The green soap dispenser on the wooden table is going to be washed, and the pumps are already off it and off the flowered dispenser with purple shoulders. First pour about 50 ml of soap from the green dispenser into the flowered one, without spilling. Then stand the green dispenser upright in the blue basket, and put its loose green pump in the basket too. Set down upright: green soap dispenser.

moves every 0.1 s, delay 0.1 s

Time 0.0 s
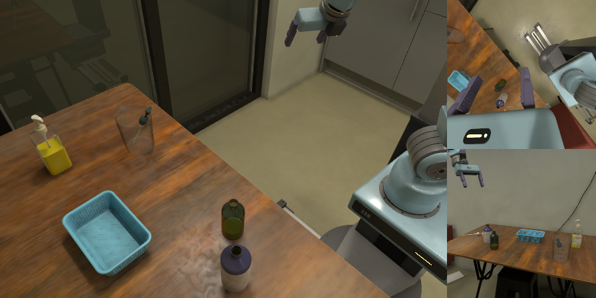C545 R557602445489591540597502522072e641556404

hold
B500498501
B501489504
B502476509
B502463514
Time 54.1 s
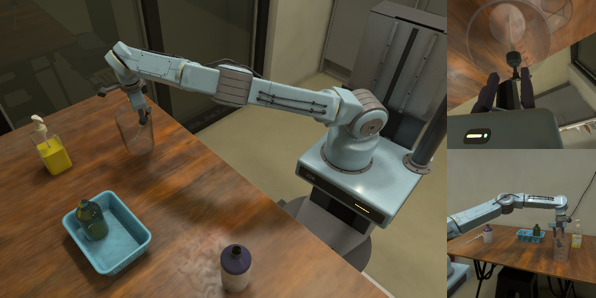C545 R429675472501598518459484590039e504625431

hold
hold
hold
hold
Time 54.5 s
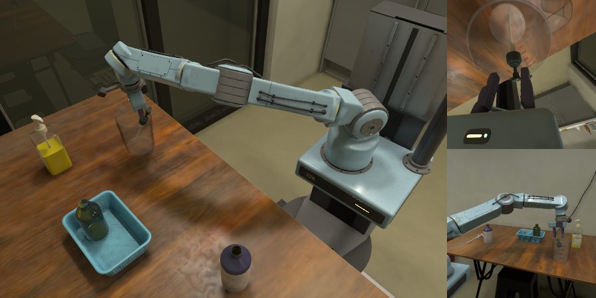C545 R429675472501598518459484590039e504625431

R501502501498502500500
R502504503496506500500
R502507505494510499500
R502510506493512499500
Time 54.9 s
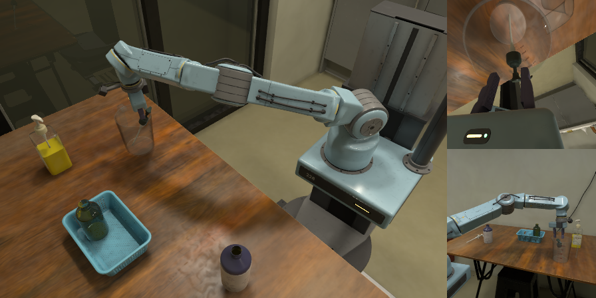C545 R430676473502599514465488593039e504625433

R502515507494510499500
R502519505496507500500
R502523503498504500500
R501525501
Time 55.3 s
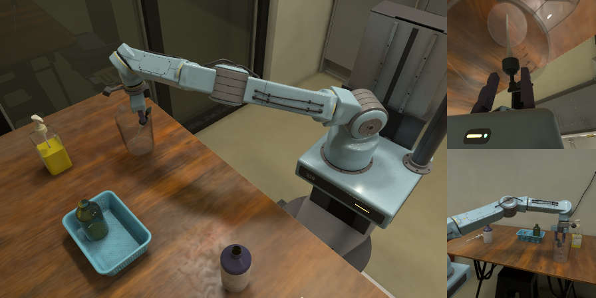C545 R431683476504600506478495597039e502629437

R501522500
R501516500500500500489
R501508500
R500503499
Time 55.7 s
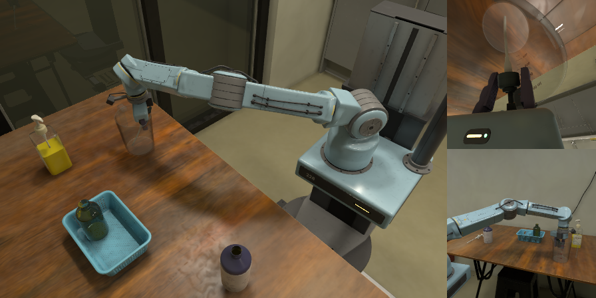C545 R431692476504600505478496598033e501632436

R500501498
R500501497
R500501498500500500497
hold
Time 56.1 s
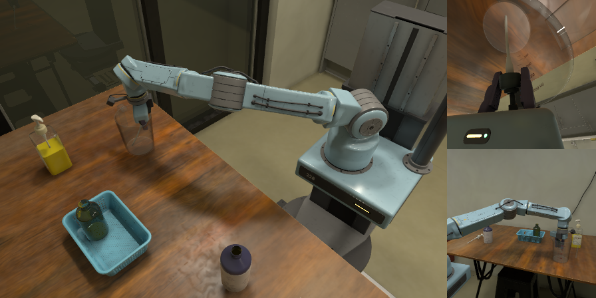C545 R431692475504600506478495598030e501632435

hold
hold
hold
hold
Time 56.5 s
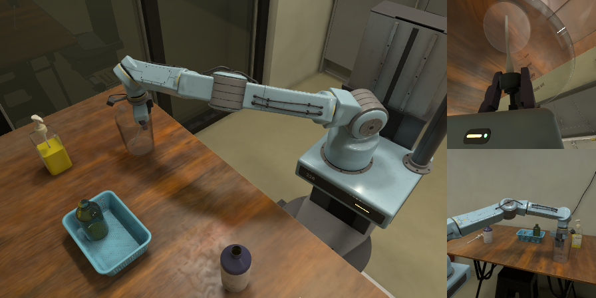C545 R431692475504600505478496598030e501632435

hold
hold
hold
hold
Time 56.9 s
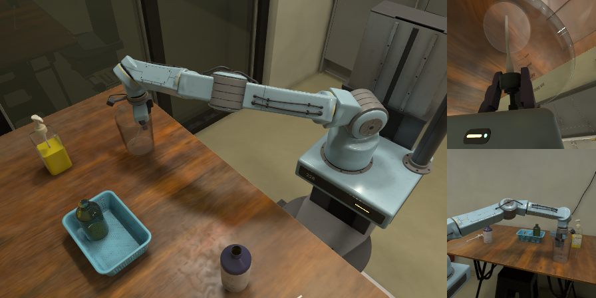C545 R431692475504600505478496598030e501632435

hold
hold
R501492500
R501483501499498500500
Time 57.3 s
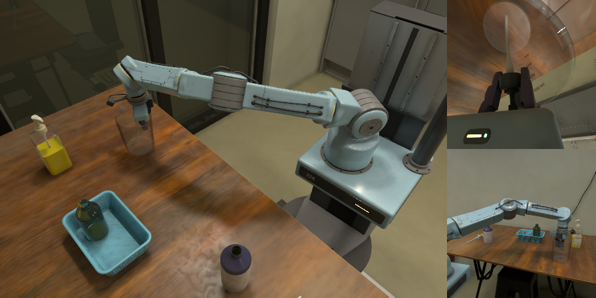C545 R431692475504600505478496598030e501632435

R501474503499493500500
R500470506499488500500
R499469507499484501500
R499470508499482501500
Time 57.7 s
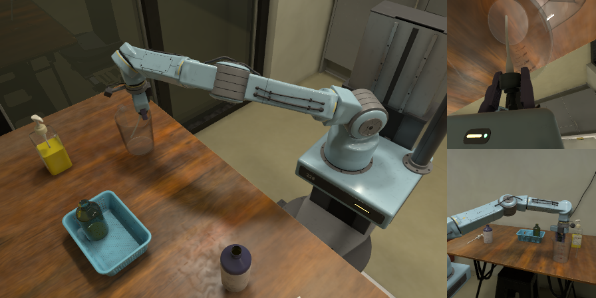C545 R432680477503600504466497594030e503627438

R498472507499482501500
R499471508499481501500
R499471508499481500500
R498472508499482500500
